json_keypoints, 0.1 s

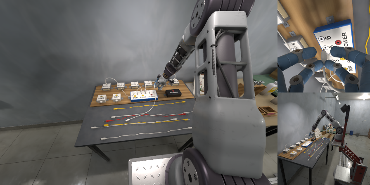R 853 -45 141, 30 28 -91, -93 31 -21, 22, tips 18 -19 131, 18 19 130, -18 9 146, -18 -8 146. Base. Head -6 45. Camera 231 182 692, 71 -7 -70, -10 -100 0
{"arm": {"points": [817.2, -78.4, 250.4, 872.4, -51.6, 145.1, 833.2, -38.5, 136.4], "thumb": [18.4, -19.2, 130.7], "index": [18.4, 19.0, 130.4], "middle": [-18.4, 8.6, 145.9], "ring": [-18.4, -8.4, 145.9]}, "base": [0.0, 0.0, 0.000], "head": [-0.100, 0.780]}

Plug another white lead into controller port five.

{"arm": {"points": [846.9, -75.0, 256.3, 891.9, -33.9, 150.8, 851.4, -21.6, 146.9], "thumb": [18.4, -19.3, 130.8], "index": [18.4, 19.6, 130.5], "middle": [-18.4, -3.5, 140.1], "ring": [-18.4, 4.0, 140.1]}, "head": [-0.101, 0.780]}
